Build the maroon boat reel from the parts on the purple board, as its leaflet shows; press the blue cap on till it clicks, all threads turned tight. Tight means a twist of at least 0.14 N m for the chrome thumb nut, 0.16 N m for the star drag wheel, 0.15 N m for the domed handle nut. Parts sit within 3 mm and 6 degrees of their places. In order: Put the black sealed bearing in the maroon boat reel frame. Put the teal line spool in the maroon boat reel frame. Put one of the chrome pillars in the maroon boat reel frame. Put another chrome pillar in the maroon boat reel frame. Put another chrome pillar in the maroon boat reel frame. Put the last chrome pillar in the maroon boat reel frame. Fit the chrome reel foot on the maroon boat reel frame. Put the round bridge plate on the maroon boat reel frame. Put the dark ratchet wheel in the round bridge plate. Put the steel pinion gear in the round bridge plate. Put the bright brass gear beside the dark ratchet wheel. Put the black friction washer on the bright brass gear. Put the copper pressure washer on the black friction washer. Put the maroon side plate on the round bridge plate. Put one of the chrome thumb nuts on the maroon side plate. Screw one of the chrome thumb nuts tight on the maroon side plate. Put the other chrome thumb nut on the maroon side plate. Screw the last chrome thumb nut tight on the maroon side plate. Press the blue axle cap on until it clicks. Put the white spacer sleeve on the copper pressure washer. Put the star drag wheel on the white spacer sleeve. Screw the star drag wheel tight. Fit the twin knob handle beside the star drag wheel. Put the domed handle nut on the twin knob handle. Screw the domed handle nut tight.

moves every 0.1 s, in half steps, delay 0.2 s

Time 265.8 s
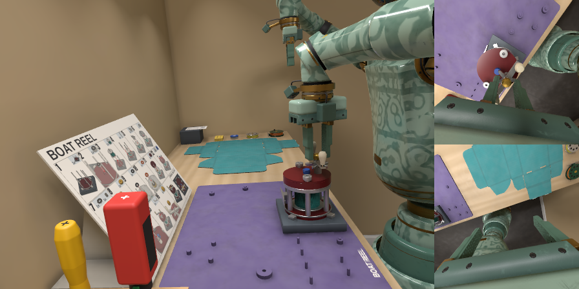C514 R569499529500600500519500598110e617466579 L551549404499600500591501541030e574489335

L502498500500384498500
L500498500500384498500
L500500498500384500500
L502500498500384500500
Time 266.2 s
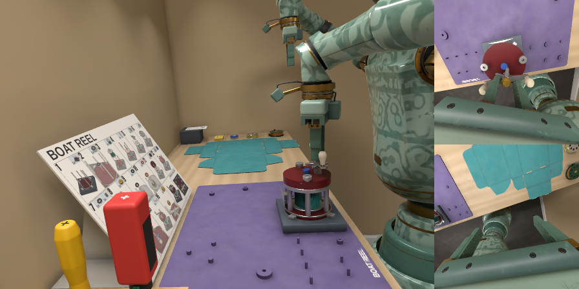C514 R569499529500600500519500598110e617466579 L551549404500600500539500592030e574486336

L502498500502384500500
L500498500502384500500
L500500500500392500500
L500500500500432500500
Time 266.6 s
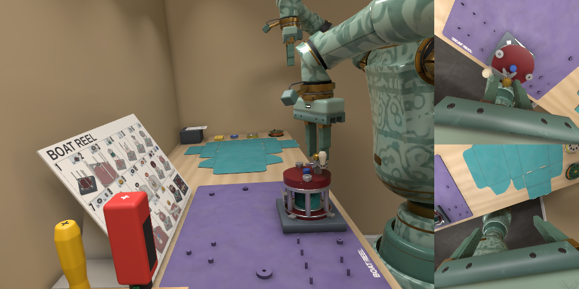C514 R569499529500600500519500598110e617466579 L551549404499600501456499590030e575483336

hold
L502498500500496500500
hold
hold
